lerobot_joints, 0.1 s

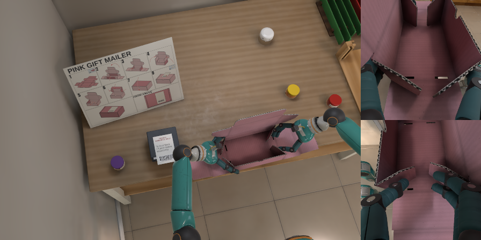R joints 46 49 -25 84 92 -76 30, 520 -190 861, 8 66 -75, 99 -11 1, 40, tips 0 -30 146, 12 29 147, -12 27 146. L joints 61 22 -28 50 99 -78 4, 552 0 844, -13 -85 -51, -99 16 -2, 126, tips 0 85 140, 12 -69 148, -12 -64 146. Torso joints 471. Base. Camera 308 310 2146, 32 -12 -94, -35 -94 0
{"right_j1.pos": 45.7, "right_j2.pos": 49.4, "right_j3.pos": -25.1, "right_j4.pos": 84.5, "right_j5.pos": 92.5, "right_j6.pos": -76.5, "right_j7.pos": 29.9, "right_grip.pos": 32, "right_thumb_x.pos": 0.0, "right_thumb_y.pos": -29.6, "right_thumb_z.pos": 145.7, "right_index_x.pos": 11.5, "right_index_y.pos": 28.5, "right_index_z.pos": 146.5, "right_middle_x.pos": -11.5, "right_middle_y.pos": 26.9, "right_middle_z.pos": 146.1, "left_j1.pos": 60.6, "left_j2.pos": 22.0, "left_j3.pos": -28.3, "left_j4.pos": 50.0, "left_j5.pos": 99.2, "left_j6.pos": -77.8, "left_j7.pos": 4.5, "left_grip.pos": 100, "left_thumb_x.pos": 0.0, "left_thumb_y.pos": 84.7, "left_thumb_z.pos": 140.0, "left_index_x.pos": 11.5, "left_index_y.pos": -69.2, "left_index_z.pos": 147.8, "left_middle_x.pos": -11.5, "left_middle_y.pos": -63.7, "left_middle_z.pos": 146.1, "t1.pos": 471.1, "forward.pos": 0.0, "left.pos": 0.0, "turn_left.pos": 0.0}

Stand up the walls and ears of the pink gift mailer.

{"right_j1.pos": 46.6, "right_j2.pos": 47.6, "right_j3.pos": -26.0, "right_j4.pos": 85.3, "right_j5.pos": 91.3, "right_j6.pos": -75.4, "right_j7.pos": 32.7, "right_grip.pos": 33, "right_thumb_x.pos": 0.0, "right_thumb_y.pos": -31.5, "right_thumb_z.pos": 146.2, "right_index_x.pos": 11.5, "right_index_y.pos": 28.5, "right_index_z.pos": 147.5, "right_middle_x.pos": -11.5, "right_middle_y.pos": 27.3, "right_middle_z.pos": 146.2, "left_j1.pos": 60.5, "left_j2.pos": 21.8, "left_j3.pos": -28.5, "left_j4.pos": 50.3, "left_j5.pos": 99.0, "left_j6.pos": -77.3, "left_j7.pos": 4.9, "left_grip.pos": 93, "left_thumb_x.pos": 0.0, "left_thumb_y.pos": 71.3, "left_thumb_z.pos": 146.3, "left_index_x.pos": 11.5, "left_index_y.pos": -63.9, "left_index_z.pos": 149.6, "left_middle_x.pos": -11.5, "left_middle_y.pos": -43.9, "left_middle_z.pos": 148.5, "t1.pos": 471.1, "forward.pos": 0.0, "left.pos": 0.0, "turn_left.pos": 0.0}
